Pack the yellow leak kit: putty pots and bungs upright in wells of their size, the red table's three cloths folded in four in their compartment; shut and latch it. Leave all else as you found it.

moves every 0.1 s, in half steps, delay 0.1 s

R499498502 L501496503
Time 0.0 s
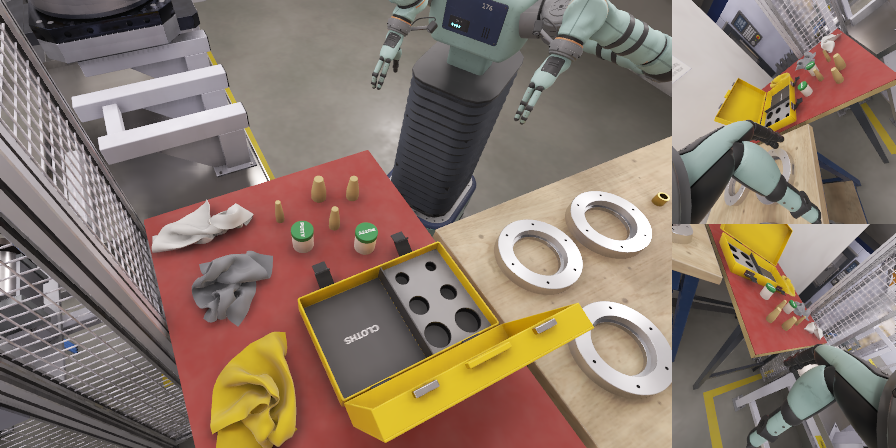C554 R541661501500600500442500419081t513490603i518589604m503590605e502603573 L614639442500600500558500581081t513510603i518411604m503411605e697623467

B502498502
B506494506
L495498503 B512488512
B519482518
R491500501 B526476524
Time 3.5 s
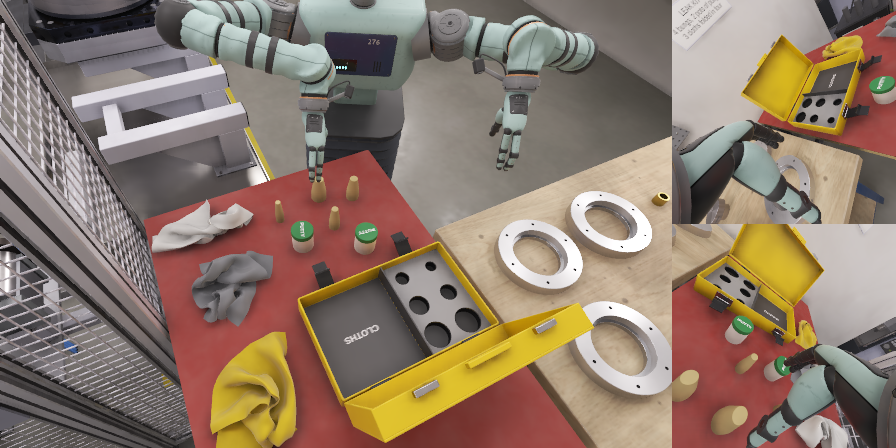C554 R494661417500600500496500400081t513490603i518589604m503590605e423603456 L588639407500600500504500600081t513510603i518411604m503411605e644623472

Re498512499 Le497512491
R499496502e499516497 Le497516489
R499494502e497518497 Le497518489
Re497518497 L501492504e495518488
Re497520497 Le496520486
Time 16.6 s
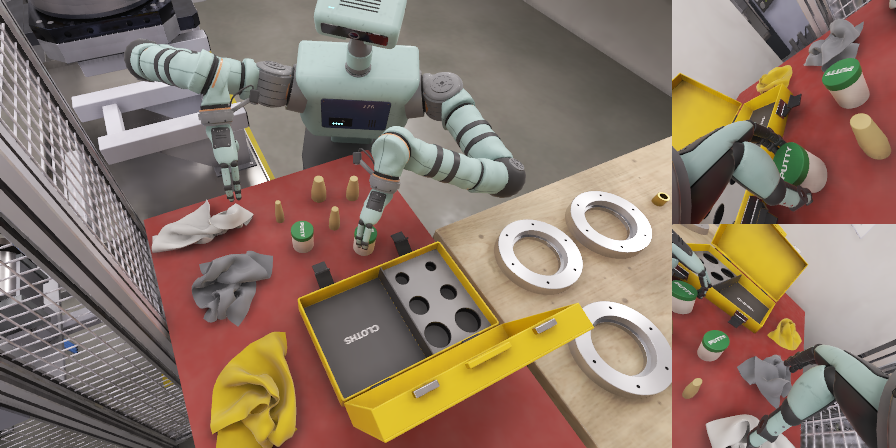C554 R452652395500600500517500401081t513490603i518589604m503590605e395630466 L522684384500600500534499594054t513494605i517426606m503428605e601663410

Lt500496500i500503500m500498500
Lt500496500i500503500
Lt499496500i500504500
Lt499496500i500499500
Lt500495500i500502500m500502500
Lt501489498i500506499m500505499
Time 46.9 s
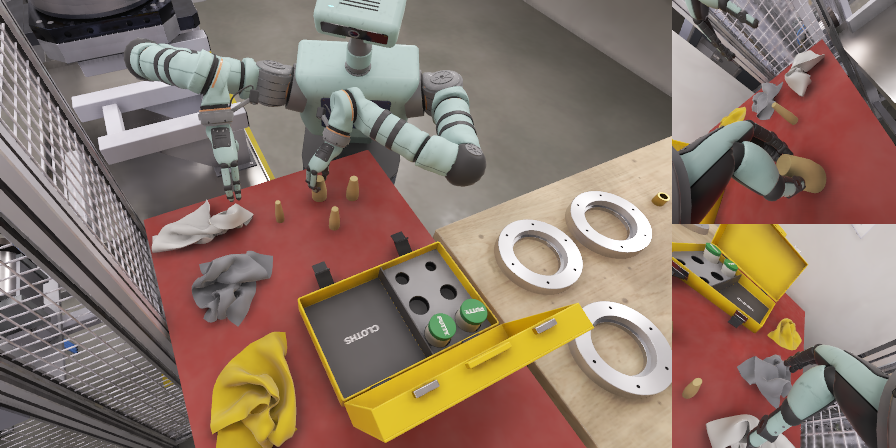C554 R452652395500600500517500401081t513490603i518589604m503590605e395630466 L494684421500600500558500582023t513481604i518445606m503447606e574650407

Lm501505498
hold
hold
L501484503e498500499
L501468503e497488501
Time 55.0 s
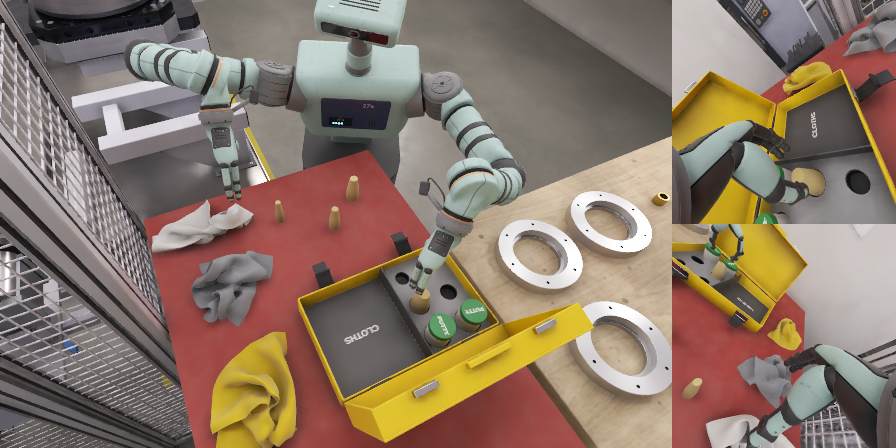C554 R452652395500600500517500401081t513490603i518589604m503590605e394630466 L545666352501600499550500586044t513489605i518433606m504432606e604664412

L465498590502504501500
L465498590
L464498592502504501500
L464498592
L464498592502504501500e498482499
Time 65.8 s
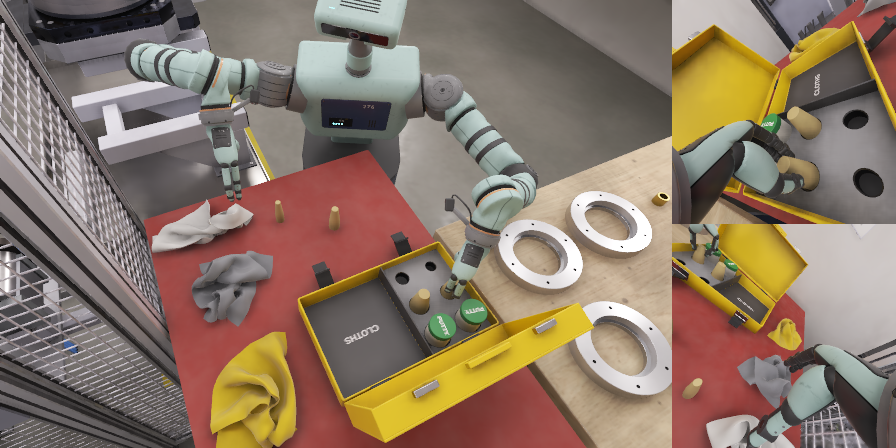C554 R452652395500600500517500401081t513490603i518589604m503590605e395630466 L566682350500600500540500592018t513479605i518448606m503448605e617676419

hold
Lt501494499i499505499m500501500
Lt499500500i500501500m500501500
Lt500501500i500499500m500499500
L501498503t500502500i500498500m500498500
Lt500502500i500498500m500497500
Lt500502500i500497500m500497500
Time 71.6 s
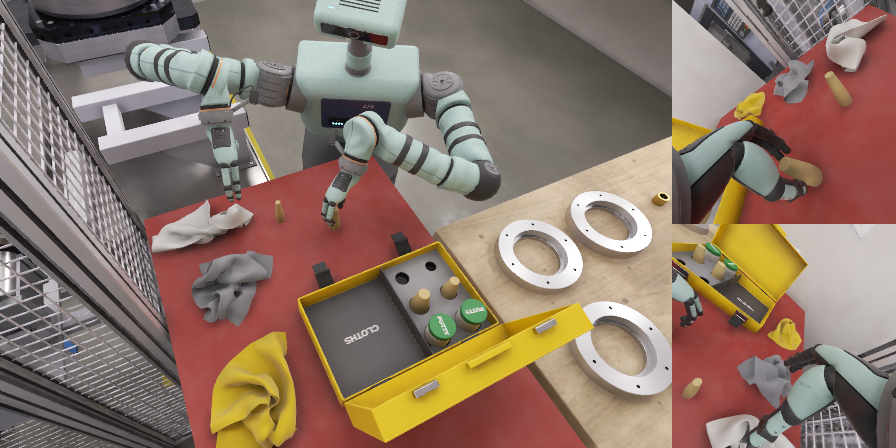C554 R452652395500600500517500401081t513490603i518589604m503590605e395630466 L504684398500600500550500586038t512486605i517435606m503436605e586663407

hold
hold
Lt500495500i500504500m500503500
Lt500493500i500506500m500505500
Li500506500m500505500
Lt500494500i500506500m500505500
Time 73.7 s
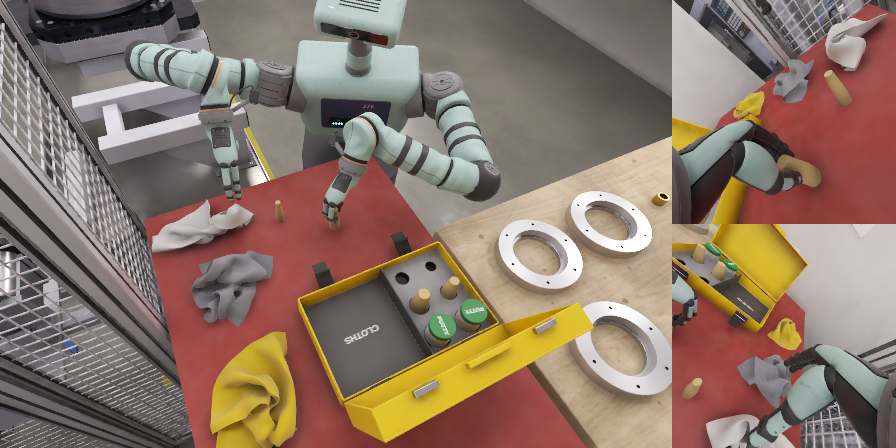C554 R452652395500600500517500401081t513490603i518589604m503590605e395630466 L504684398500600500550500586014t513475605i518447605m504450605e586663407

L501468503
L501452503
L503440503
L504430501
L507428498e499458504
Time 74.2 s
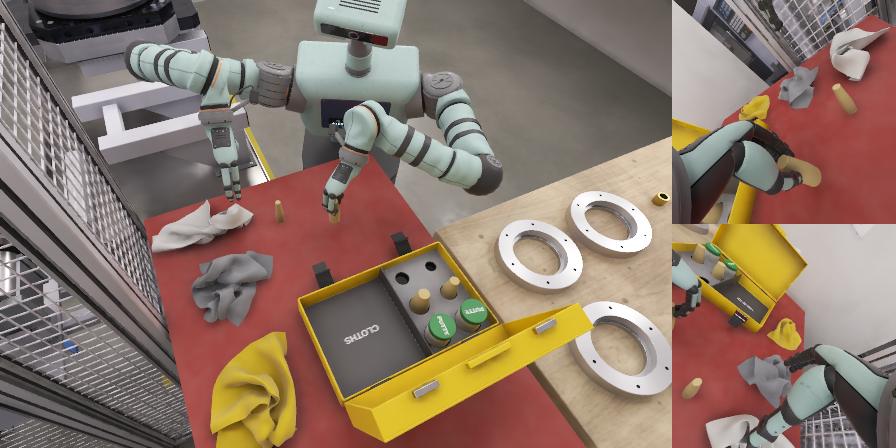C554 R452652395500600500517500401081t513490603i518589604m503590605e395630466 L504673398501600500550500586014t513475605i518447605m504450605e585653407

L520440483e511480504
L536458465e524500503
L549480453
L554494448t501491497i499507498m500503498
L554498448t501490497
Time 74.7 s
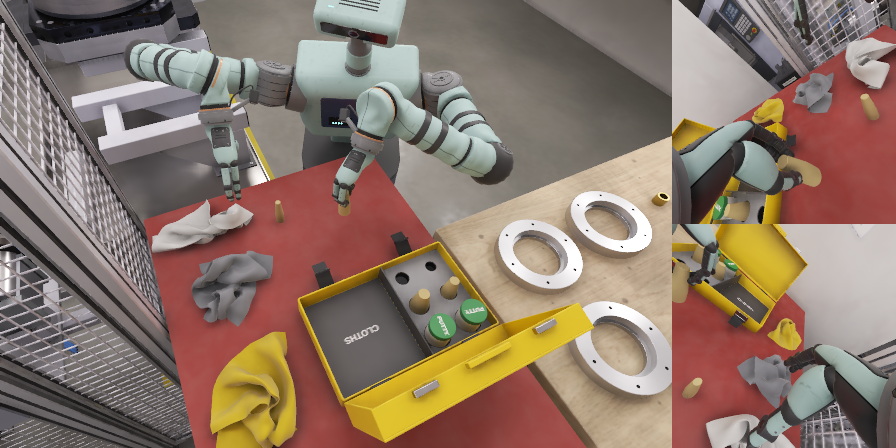C554 R452653395500600500517500401081t513490603i518589604m503590605e395630466 L512662389500600500550500586014t513475605i518447605m504450605e592652408

L554498448t501489497i499508498
L554498450
L554498448e522532505
L554498448e516532503
L554500448
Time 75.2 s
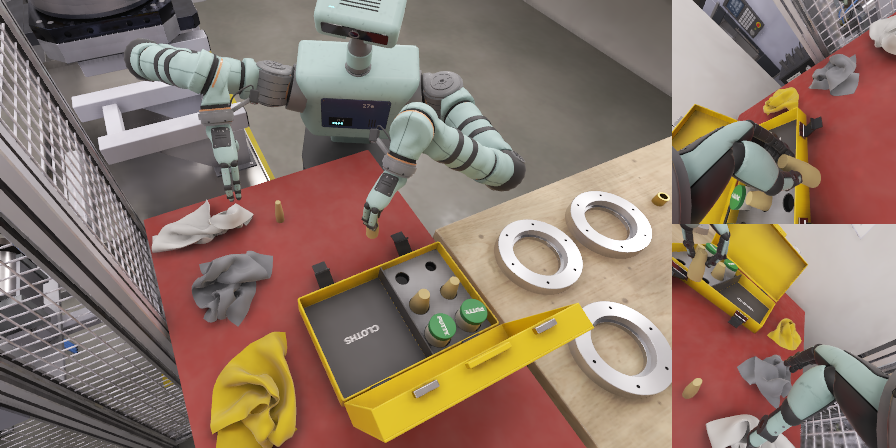C554 R452652395500600500517500401081t513490603i518589604m503590605e394630466 L527662374500600500551500586014t513475605i518447606m504450605e600659410

L552500447
L552500449
L545516458
L536534465
L521544481
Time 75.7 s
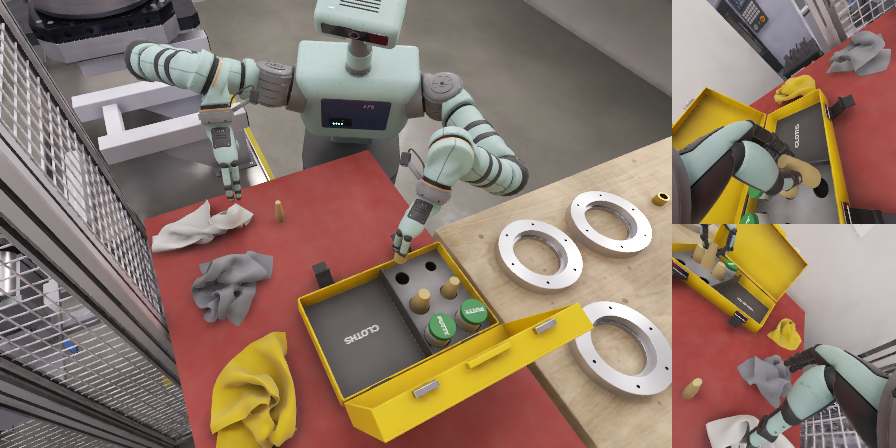C554 R452652395500600500517500401081t513490603i518589604m503590605e394630466 L540666360500600500551499586014t513475605i518447606m504450605e604665411

L508546494
L501536503
L501524504
L501512504e496520501
L501502503
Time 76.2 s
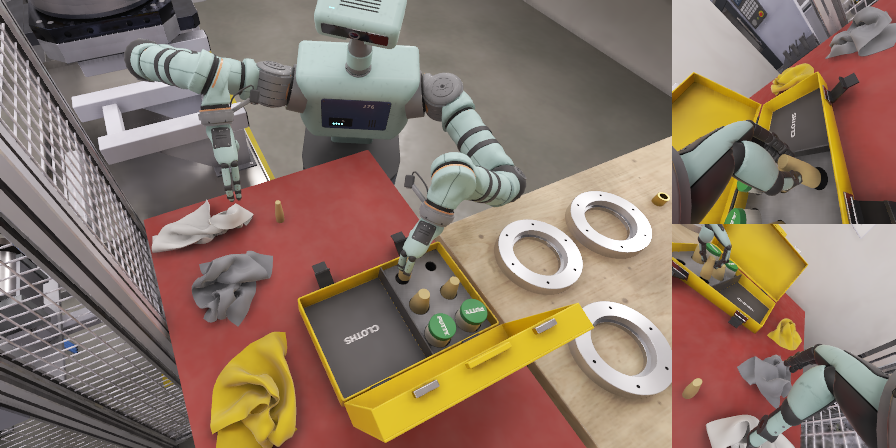C554 R452652395500600500517500401081t513490603i518589604m503590605e394630466 L542676358500600500550500586014t513475605i518447606m504450605e605673413

hold
hold
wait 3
L499496504
hold
hold
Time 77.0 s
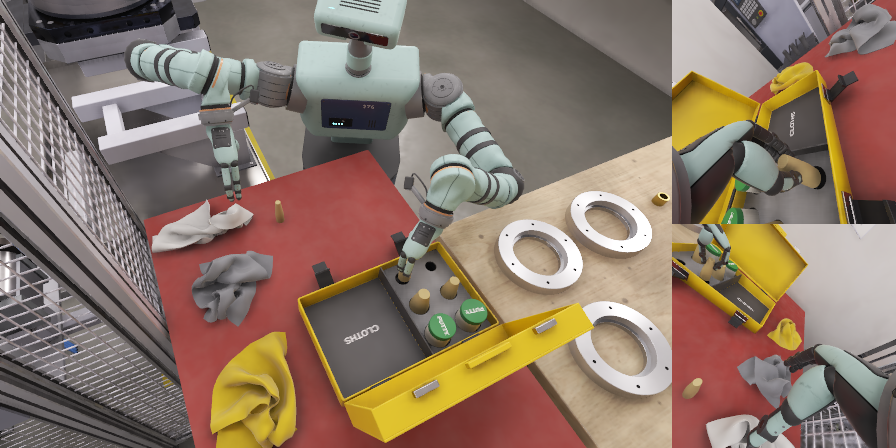C554 R452652395500600500517500401081t513490603i518589604m503590605e394630466 L542676359500600500550500586014t513475605i518447606m504450605e605673413

hold
L501500503
L499502504
L499506504
L501510503
L501514503
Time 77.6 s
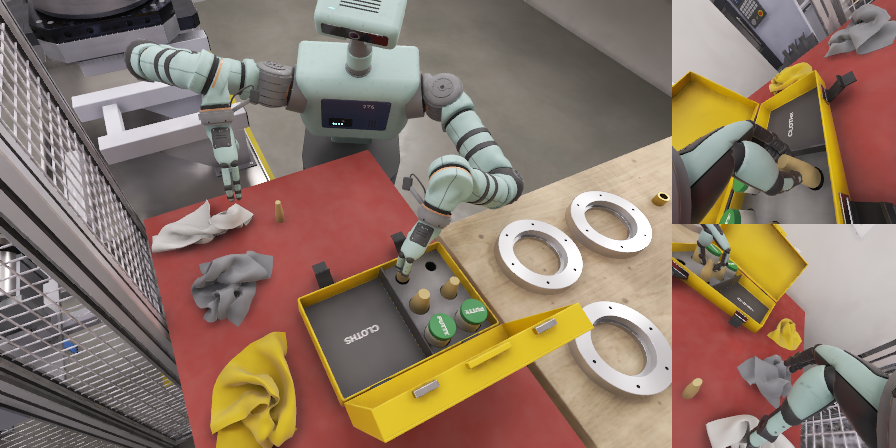C554 R452652395500600500517500401081t513490603i518589604m503590605e394630466 L541678359500600500550500586014t513475605i518447606m504450605e605674413

L501514503
L501512503
L501510503
L501508503
L502504501
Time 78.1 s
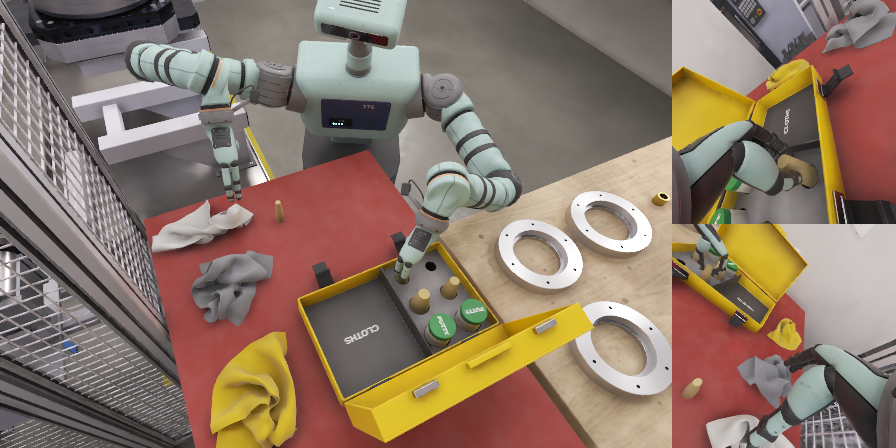C554 R452652395500600500517500401081t513490603i518589604m503590605e394630466 L541682359500600500550500586014t513475605i518447606m504450605e605677414

hold
hold
hold
Lt501495499i499504499m500501500
Lt499500500i500501500m500501500
Lt500501500i500499500m500499500
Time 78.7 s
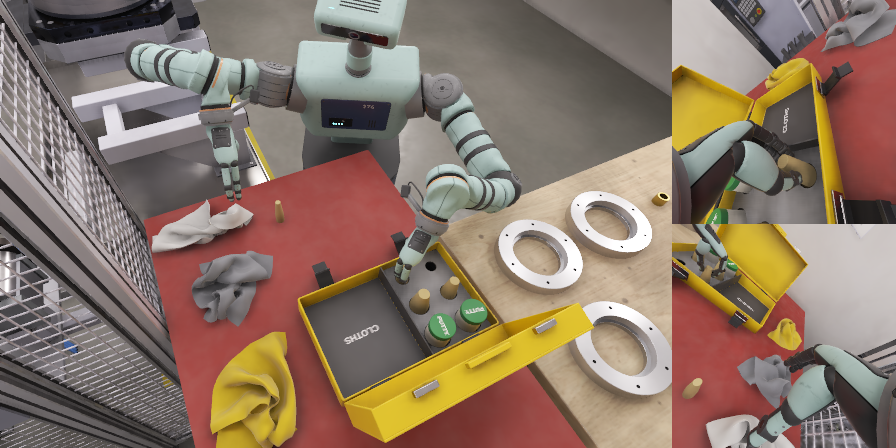C554 R452652395500600500517500401081t513490603i518589604m503590605e394630466 L541682359500600500550500586015t513476605i518447606m504450605e605677414

Lt500502500i500498500m500498500
Lt500502500i500497500m500497500
Lt500502500i500497500m500497500
Lt500507500i500492500m500490500
hold
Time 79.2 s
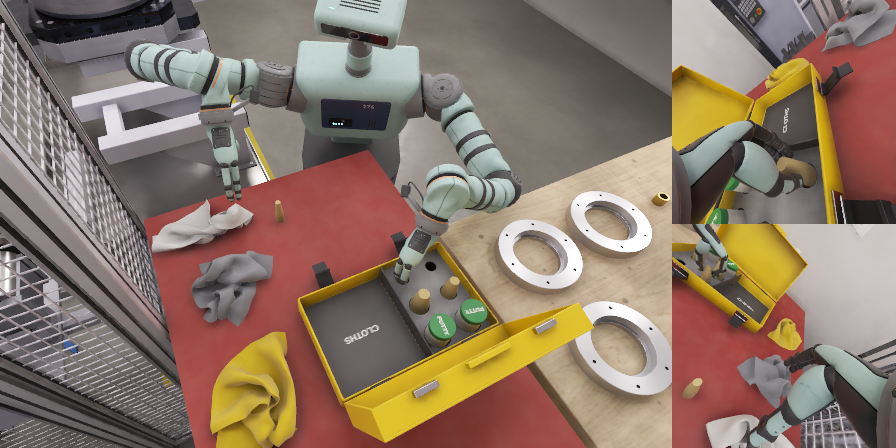C554 R452652395500600500517500401081t513490603i518589604m503590605e394630466 L541682359500600500550500586023t512479605i518442606m504445605e605677414

Li500495499m500492500
hold
hold
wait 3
R498498499500502500500 L501482503
R493498496500504500500 L501464504
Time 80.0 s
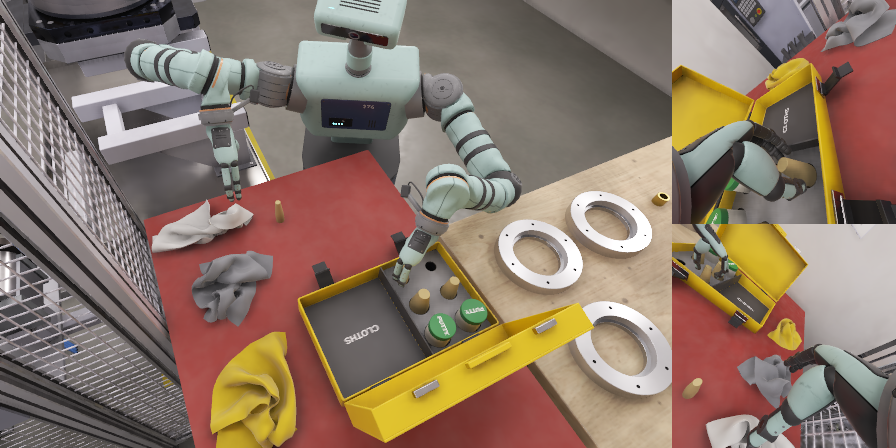C554 R452652395500600500517500401081t513490603i518589604m503590605e395630466 L541682359500600500550500586034t512484605i518437605m504437605e605676413

R490500493500508500500 L499444504
R487500489497510501500 L494432506
R483500486497512501500 L472440521500502500500
R480502483500514500500 L447454535499504502500e464470487
R480502483500514500500 L431474545499504502500e458484487
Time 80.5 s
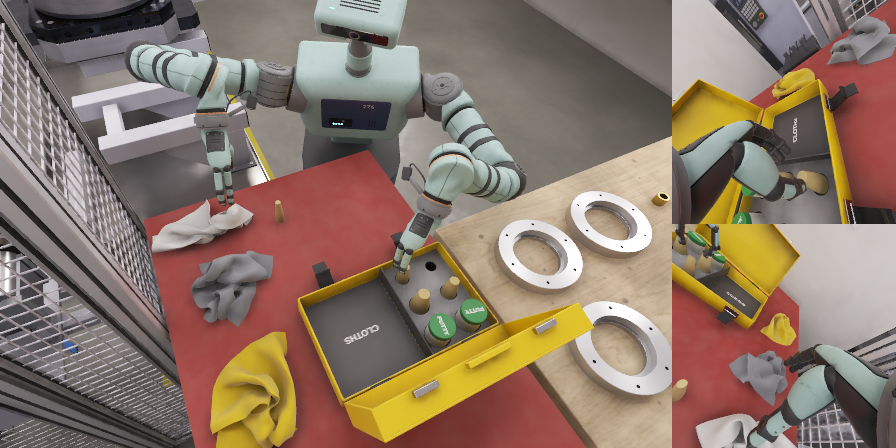C554 R448653392500600500508500400081t513490603i518589604m503590605e395630465 L537668361500600500551500586034t512484605i518437605m504437605e601665410

R480502483500512500500 L425490550500506500500e458488487
R481502481500512500500 L423496551500506500500e456490488
R483502482499514502500 L423498551500506500500e451490489
R482500484499514502500 L425496552500506500500e449490490
R482500484498514499500 L425498552501506503500
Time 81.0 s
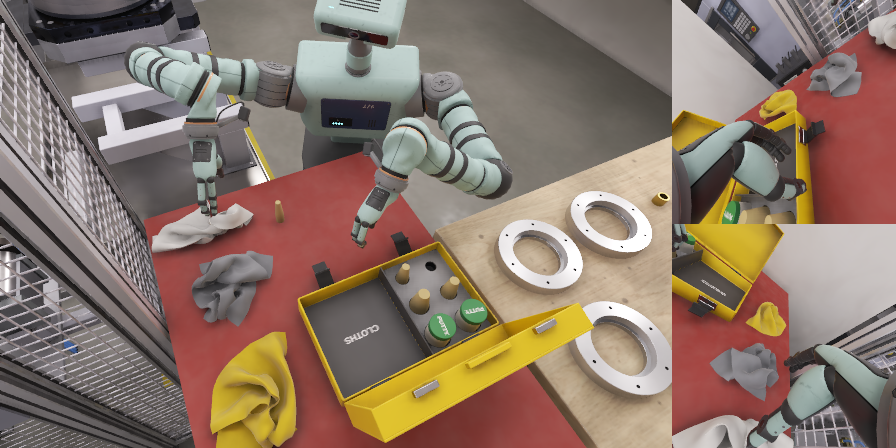C554 R442655386500600500495500400081t513490603i518589604m503590605e395630463 L516666374501600500555500583034t512484605i518437605m504437605e589661407

R482500484498514499500 L423496551501506503500
R482502484499514502500 L423496551500506500500
R482502484499512502500 L425496552500506500500
R482500484500512500500 L425496550499506502500e434494502
R482500484500514500500 L425496550499506502500e431498505
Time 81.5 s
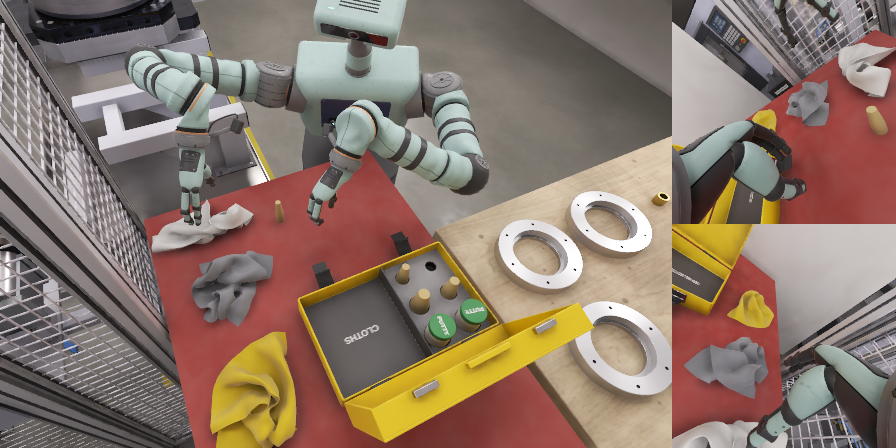C554 R436656381500600500483500401081t513490603i518589604m503590605e396631461 L494666388501600500560499580034t512484605i518437605m504437605e572656407

R482502484499514502500 L425498550499506502500
R482502484499514502500 L425498552499506502500
R482500484498512499500 L428500548499506502500
R486500485498510499500 L446516537
R489500488499510502500 L469532524
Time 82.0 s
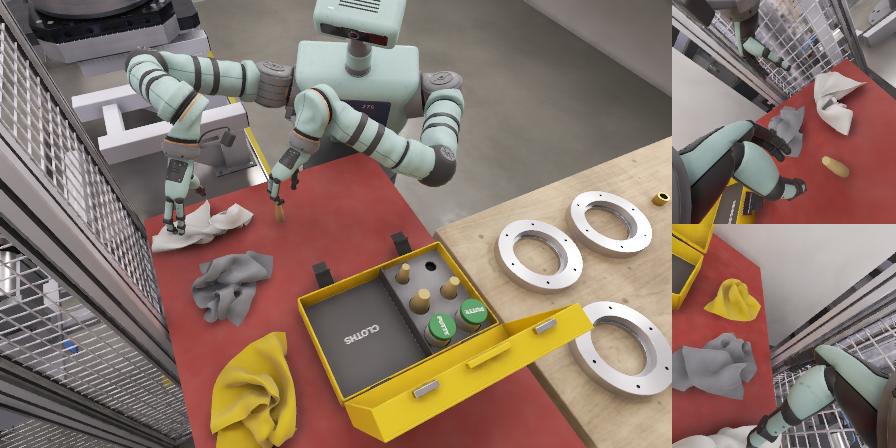C554 R431657376501600500471500404081t513490603i518589604m503590605e397631459 L473667400501600500564500577034t512484605i518437605m504437605e555653410

R492498491499508502500 L490534512
R497496495500504500500 L501526504
R500496500500502500500 L503514503500502500500
hold
R501496503
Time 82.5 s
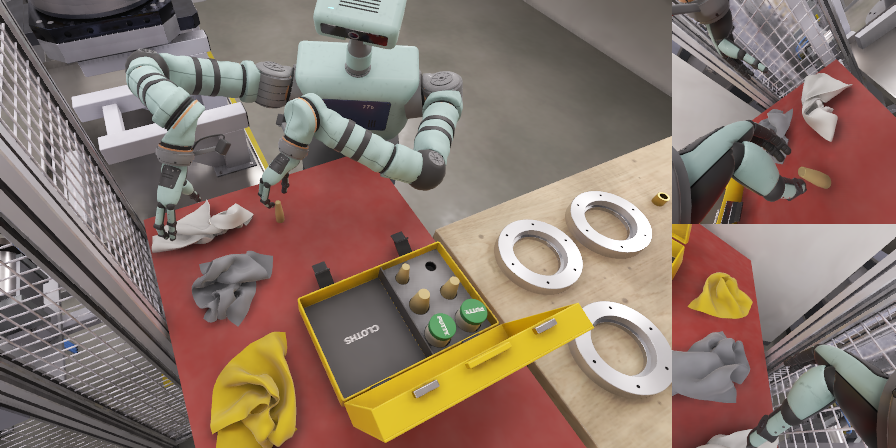C554 R429658374500600500466501406081t513490603i518589604m503590605e397631458 L470675402500600500565500576034t512484605i518437605m504437605e554658410

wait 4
L504498501
hold
hold
hold
L501500503e497514501
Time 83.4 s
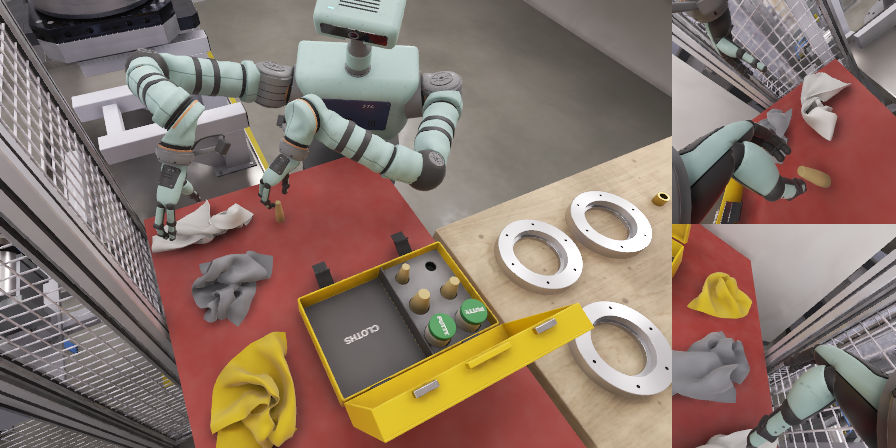C554 R429658374500600500466500406081t513490603i518589604m503590605e398631458 L471675402500600500565500576034t512484605i518437605m504437605e555658410

L501506503
L503514503
L503518503
L501522503
L501524503
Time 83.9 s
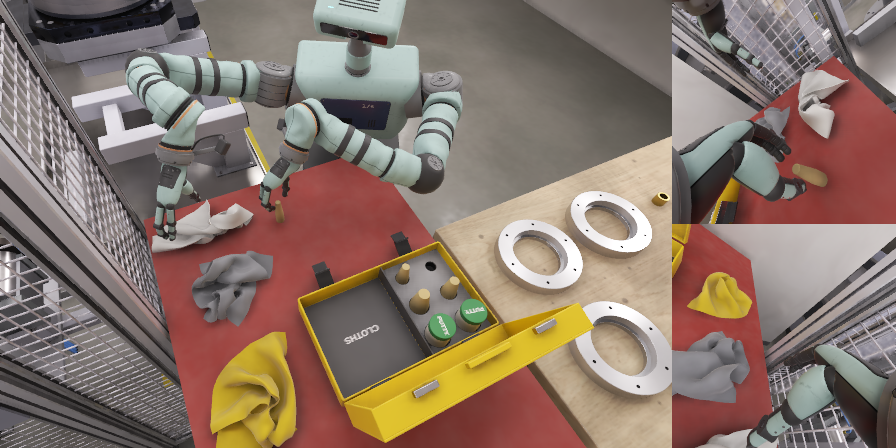C554 R429658374500600500466500406081t513490603i518589604m503590605e398631458 L470679402500600500565500576034t512484605i518437605m504437605e555662410

L503522503
L503516503
L501512503
L501508503
hold
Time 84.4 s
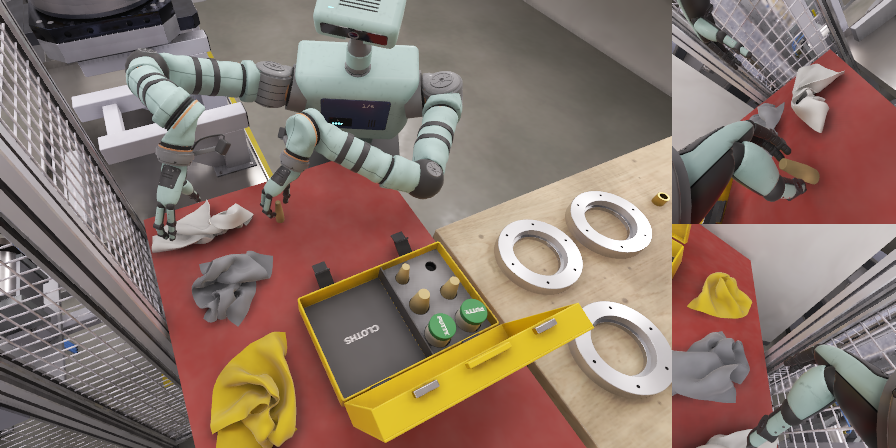C554 R429658374500600500466500406081t513490603i518589604m503590605e398631458 L470684402500600500565500576034t512484605i518437605m504437605e555665410

hold
hold
Lt500493500i500504500m500505500
hold
Li500504500m500505500
Lt500494499i500504500m500505500
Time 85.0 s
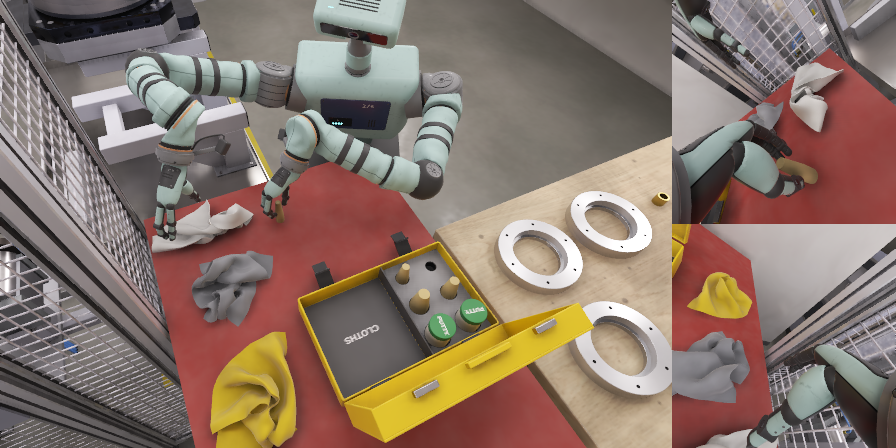C554 R429658374500600500466500406081t513490603i518589604m503590605e398631458 L470685402500600500565500576024t512478605i518441605m504442605e555665410

Lt500495500i500504500m500505500
Li500504500m500505500
Lt500497500i500504500m500505500
Lt500495500i500504500m500505500
Lt500495500i500504500m500505500
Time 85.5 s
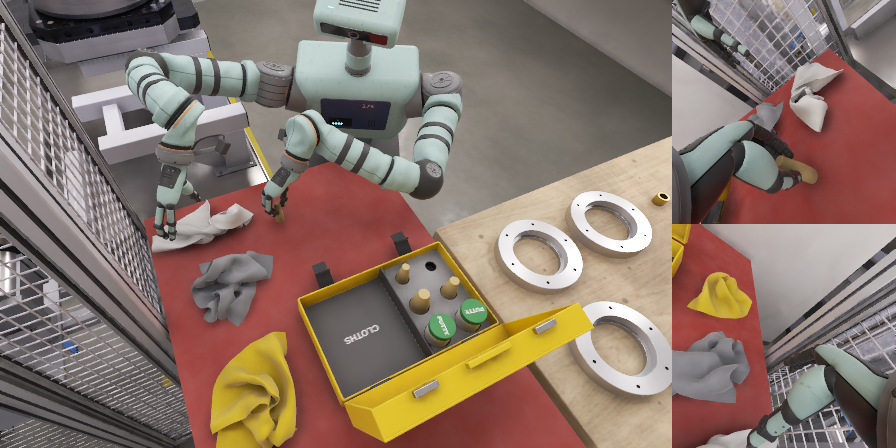C554 R429658374500600500466500406081t513490603i518589604m503590605e398631458 L470685402500600500565500576013t512473605i518447605m504449605e555665410

Lt500500499i500504500m500503500
Lt500497499i499501500m500501500
Lt501492498i499503499m500502499
Lt501487496i499504498m500502498
Lt501489497m500503498
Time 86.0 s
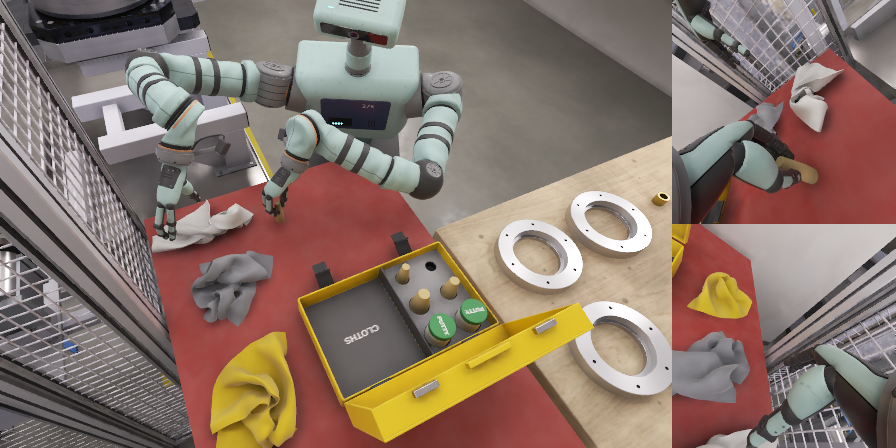C554 R429658374500600500466500406081t513490603i518589604m503590605e398631458 L470685402500600500565500576010t513472605i517448605m503450606e555665410

Lt501489497i500506498m500504498
Lt500493498i500505499m500504499
hold
hold
Lt500493498
L503490503
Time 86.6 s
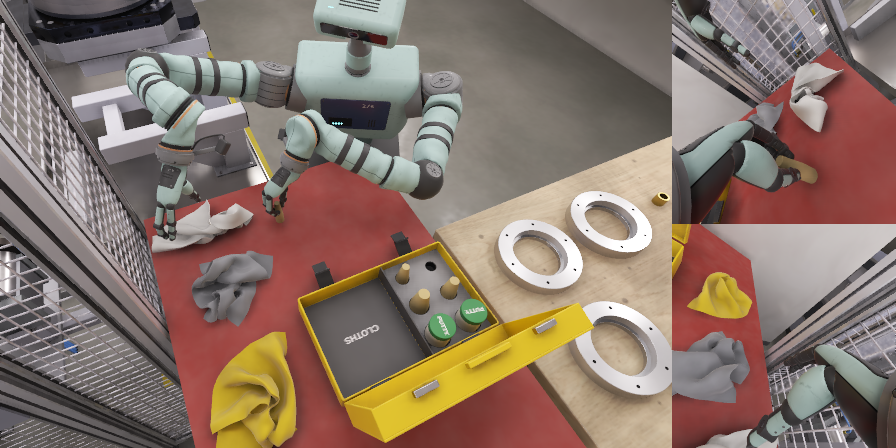C554 R429658374500600500466500406081t513490603i518589604m503590605e398631458 L470685402500600500565500576010t513471605i518448605m503450606e555665410

L503476503
L501460503
L502444501
L504432501
L506422502e492456504
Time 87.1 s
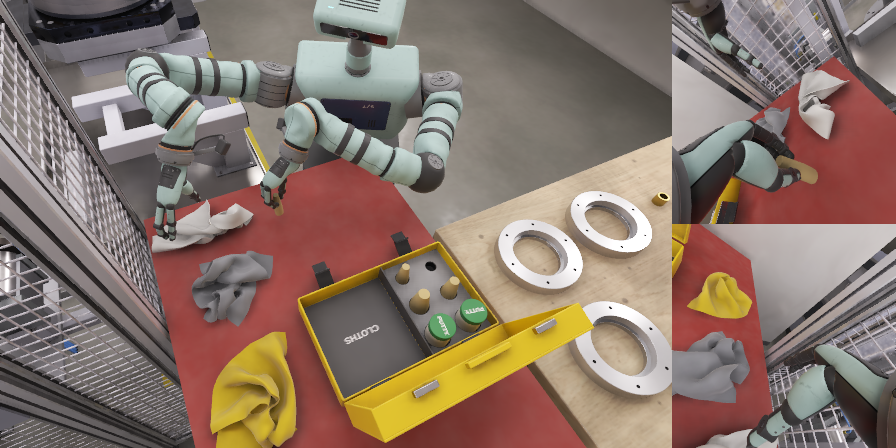C554 R429658374500600500466500406081t513490603i518589604m503590605e398631458 L470673402500600500565500576010t513471605i518448605m503450606e554657410

L523430495500498500500
L547454484500494500500
L566474477499494502500
L576490474500494500500
L578496472501492498500t499492497i500506498e562514488
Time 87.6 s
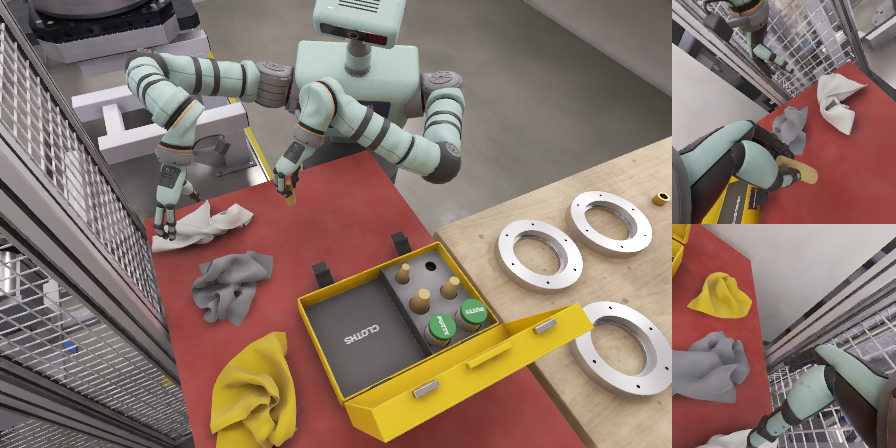C554 R429658374500600500466500406081t513490603i518589604m503590605e398631458 L483663397500600500561500579010t513471605i518448605m503450606e565651408

L576498472501492498500t499491497m501504498
L576498472500492500500t500490497
L576498472500492500500
L576498472501494498500
L576498472501494498500m500505498e558518504
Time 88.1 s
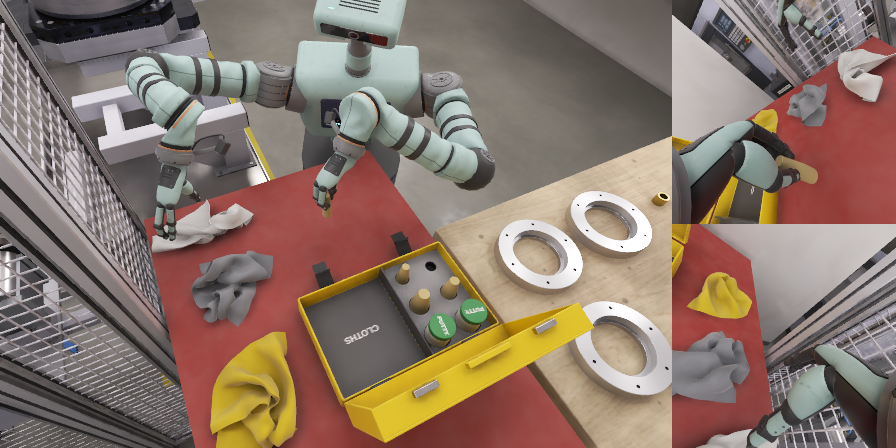C554 R429658374500600500466500406081t513490603i518589604m503590605e397631458 L504663389500600500556500583010t512471604i518448605m504450605e583653407

L576498472500492500500e557522506
L576498474500492500500e556518509
L576498472501492498500e555516511
L576498472501492498500e553516513
L576498472500492500500e550518514
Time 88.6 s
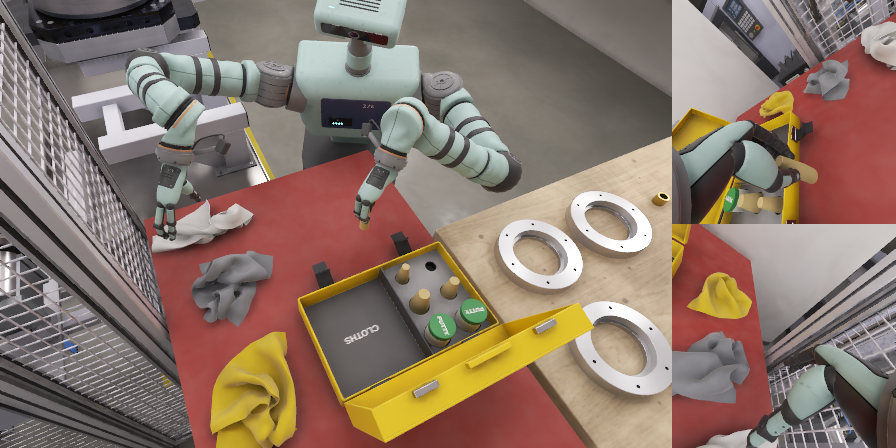C554 R429658374500600500466500406081t513490603i518589604m503590605e397631458 L524663381500600500549500587010t512471604i518448605m504450605e599658410

L576498472500494500500e549516518
L576498472501494498500e545516518
L576498474501492498500e542516520
L576498474498492499500e538516518
L576498472498492499500e536516518
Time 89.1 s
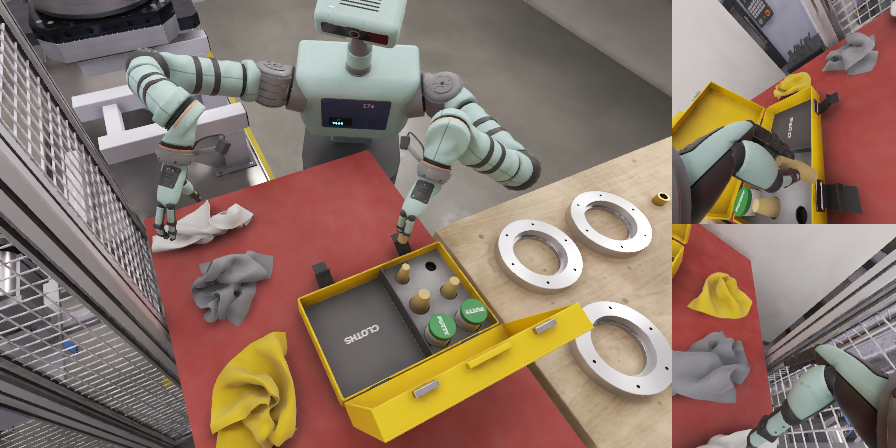C554 R429657374500600500466500406081t513490603i518589604m503590605e397631458 L545663372500600500544500590010t512471604i518448605m504450605e612662415

L572508473500492500500e532522519
L564522476500494500500e527530519
L545536485501496498500e520538515
L520546496e510542509
L504542499
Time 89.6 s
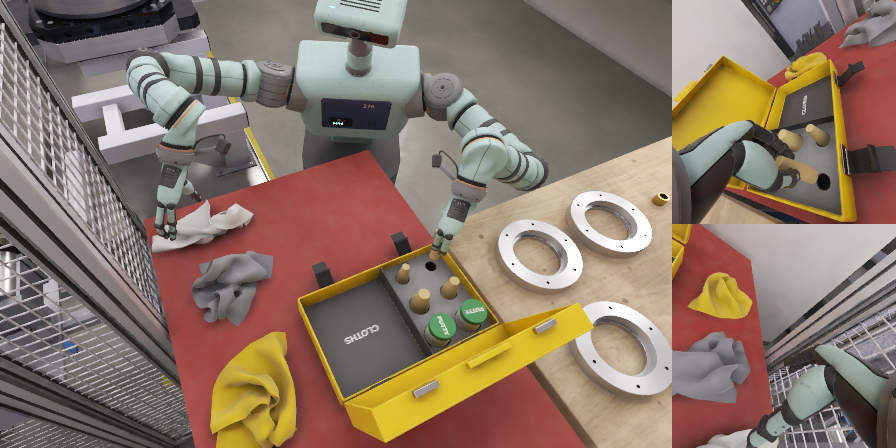C554 R429658374500600500466500406081t513490603i518589604m503590605e397631458 L559672367500600500539500592010t512471604i518448605m504450605e620670420

L499532502
L499520504
hold
L501498503
L501498503
hold
L501498503t502490497
